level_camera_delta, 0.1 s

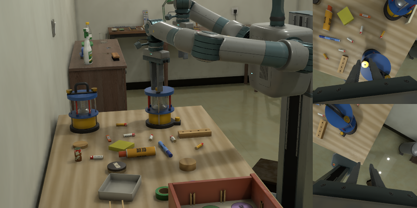R 119 421 2151, 0 100 0, -44 0 90, 35. L -11 502 1859, 0 100 0, -61 0 79, 32. Base. Camera 688, -1 30 96, 100 3 0

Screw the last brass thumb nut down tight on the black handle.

R500500500 L503500497500430500508 B500500500
